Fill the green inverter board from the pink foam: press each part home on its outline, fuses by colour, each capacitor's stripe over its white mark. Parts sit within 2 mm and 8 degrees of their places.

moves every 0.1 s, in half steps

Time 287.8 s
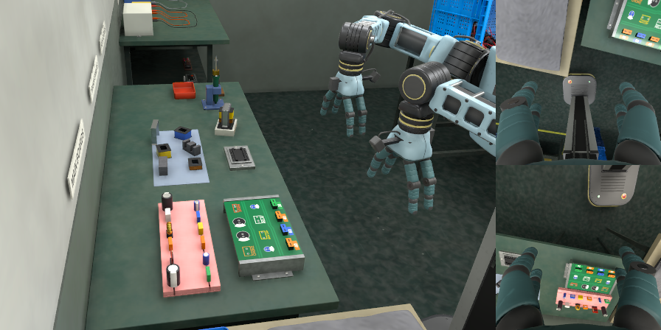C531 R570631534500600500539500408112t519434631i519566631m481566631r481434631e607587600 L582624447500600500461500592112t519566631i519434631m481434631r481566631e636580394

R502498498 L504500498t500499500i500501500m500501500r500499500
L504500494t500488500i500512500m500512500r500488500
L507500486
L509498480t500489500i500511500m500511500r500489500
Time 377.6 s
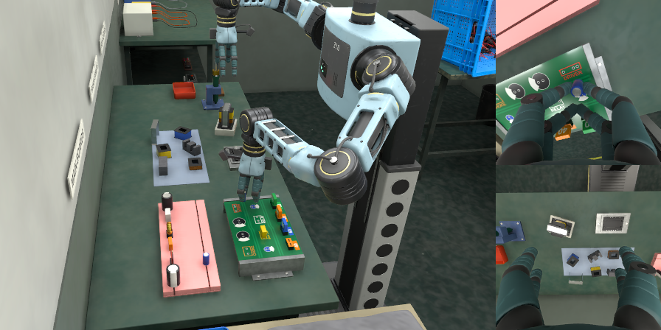C531 R489630629501600500519500402112t519434631i519566631m481566631r481434631e539587685 L512680515497600495516505599010t519512630i519486630m481493629r481503629e555623453

L544508505498456499500
L528508503498472499500
L514506501498486499500
hold
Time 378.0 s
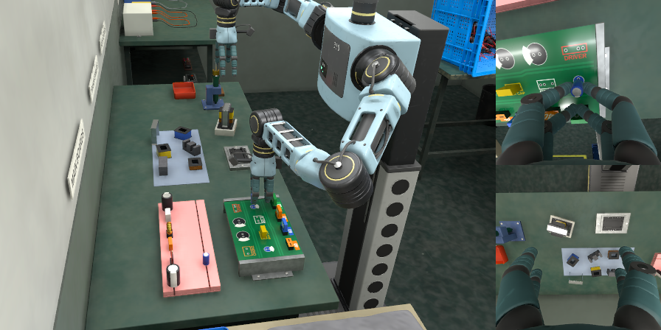C531 R489630629501600500519500402112t519434631i519566631m481566631r481434631e539587685 L518682515499600494494506600010t519512630i519486630m481493629r481503629e557625453

L503500500
hold
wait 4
L501504498
L500506500
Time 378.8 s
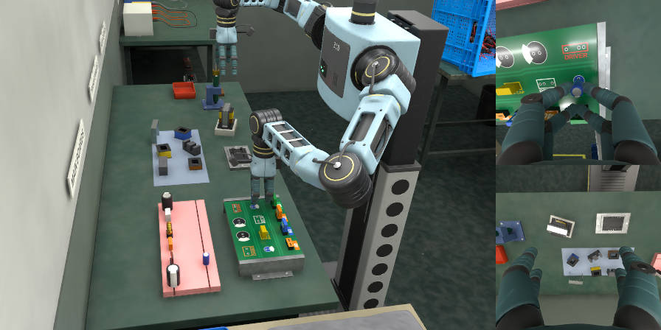C531 R489630629501600500519500402112t519434631i519566631m481566631r481434631e539587685 L518682515499600493494507600010t519512630i519486630m481493629r481503629e557625453

L500508500499502502500
L502508501
L503508500
L504508498500500500500
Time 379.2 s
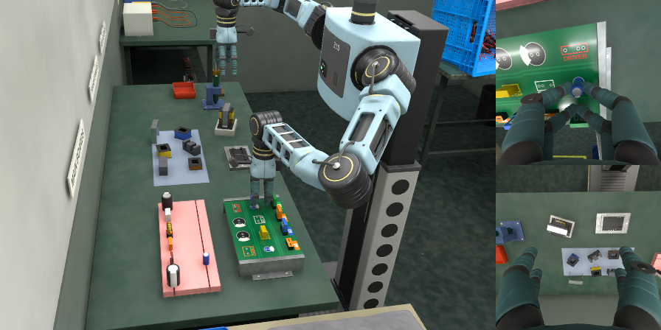C531 R489630629500600500519500402112t519434631i519566631m481566631r481434631e539587685 L518684515499600493495507600010t519512630i519486630m481493629r481503629e557626453

L504510498
L503510500
L503510500
L504512498
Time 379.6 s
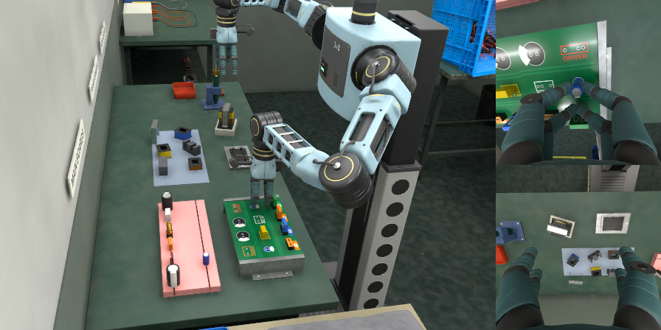C531 R489630629500600500519500402112t519434631i519566631m481566631r481434631e539587685 L518684515498600493495507600009t519511629i519486630m481493629r481503629e557626453

hold
L502510497
hold
hold
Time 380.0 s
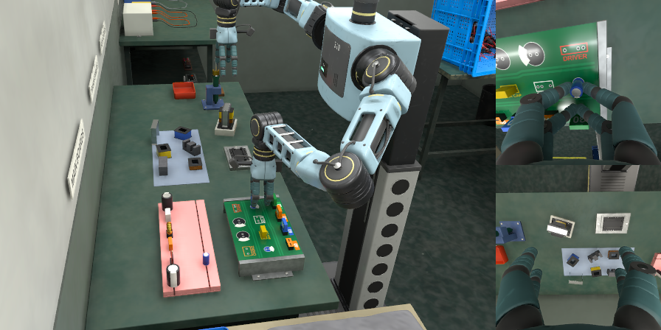C531 R489631629500600500519500402112t519434631i519566631m481566631r481434631e539587685 L518684515498600493495507600009t519511629i519486630m481493629r481503629e557626453

L502514497
L504518498
L504522498
L504524495
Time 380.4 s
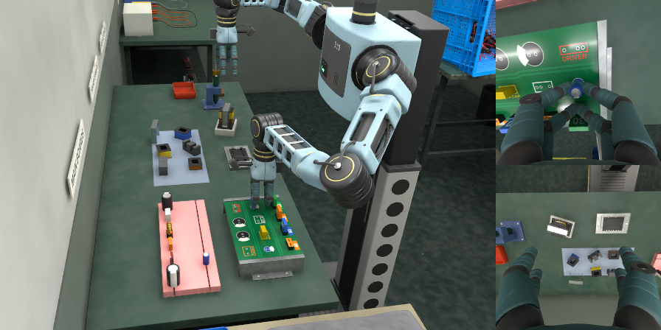C531 R489630629500600500519500402112t519434631i519566631m481566631r481434631e539587685 L518685516497600493495507600009t519510629i519485630m481493629r481503629e557626453

L504524495
L504524495
hold
hold
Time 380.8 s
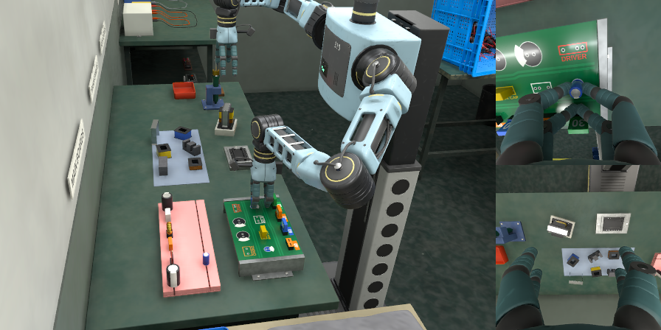C531 R489631630500600500519500402112t519434631i519566631m481566631r481434631e539587685 L518686516497600493495507600009t519510629i519485629m481493629r481503629e558627454

L502508497
L501502498
L501500498
hold
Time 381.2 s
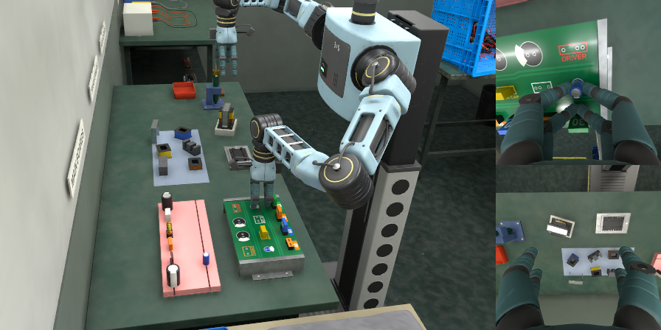C531 R489631629501600500519500402112t519434631i519566631m481566631r481434631e539587685 L518686516498600493495507600009t519511629i519485629m481493629r481503629e557627454

hold
hold
L501500498
L501498498
hold
L501498498
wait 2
Lt500491496i500515494m500514493r500487493
Lt500499500i500499500m500501500r500501500
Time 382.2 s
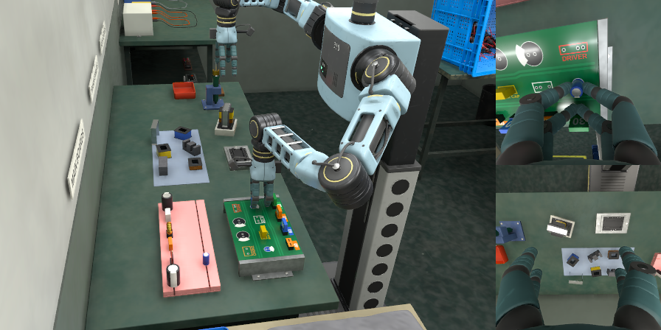C531 R489630629500600500519500402112t519434631i519566631m481566631r481434631e539587685 L518685515499600493495507600010t519512629i519485630m481493630r481504629e557626454

Lt500502500i500498500m500498500r500502500
Lt500504500i500496500m500496500r500504500
Lt500506500i500494500m500491500r500511500
Lt500508501i500493501m500491501r500512501
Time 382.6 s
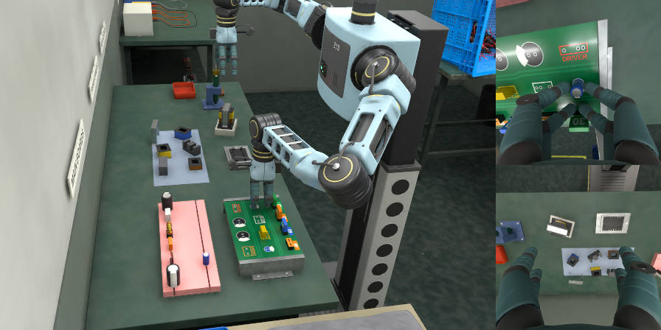C531 R489630629501600500519500402112t519434631i519566631m481566631r481434631e539587685 L517685515499600493495507600020t519517630i519480630m481487630r481511630e557626454

Lt500504501i500497501m500492501r500511501
Li500501501m500495501r500507501
hold
Lm500498500
hold
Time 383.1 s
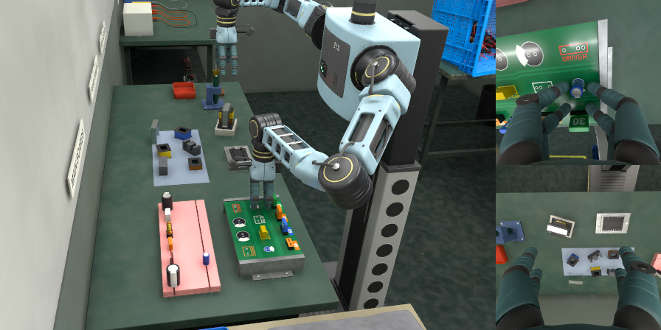C531 R489630629501600500519500402112t519434631i519566631m481566631r481434631e539587685 L518685515499600493495507600024t519520631i519480631m481481631r481519631e557626454

Lm500499500
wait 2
L498486499500502500500t500502500i500498500m500498500r500503500
L492472497500508500500
L468456489503524500500m500498500r500502500
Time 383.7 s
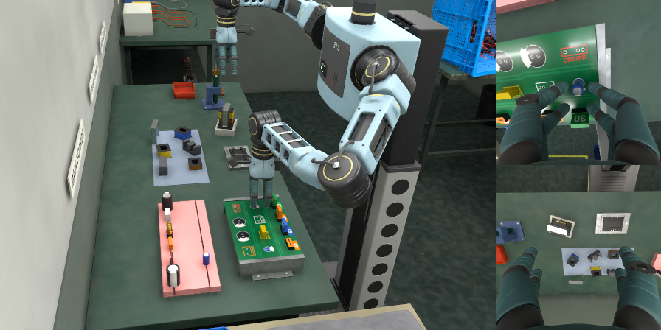C531 R489630629501600500519500402112t519434631i519566631m481566631r481434631e539587685 L516682515499600493498507600027t519521631i519479631m481479631r481522631e557626453

L442450481503544500500
L410456473503564500500
L390466470503578500500
L377480468504586498500
